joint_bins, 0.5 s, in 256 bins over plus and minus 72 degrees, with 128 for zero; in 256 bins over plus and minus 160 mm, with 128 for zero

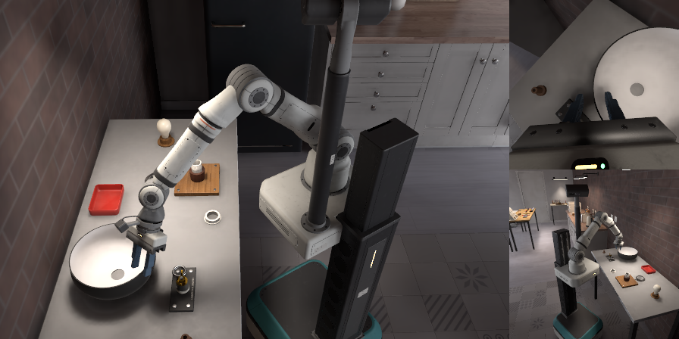R joints -86 41 95 37 25 128, 53 661 121, -23 39 -89, 95 31 -11, 40. Torso joints 568. Base. Camera -765 840 1191, 62 -42 -67, -54 -84 2

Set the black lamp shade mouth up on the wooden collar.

128 131 126 129 127 127 42 128 128 128 128
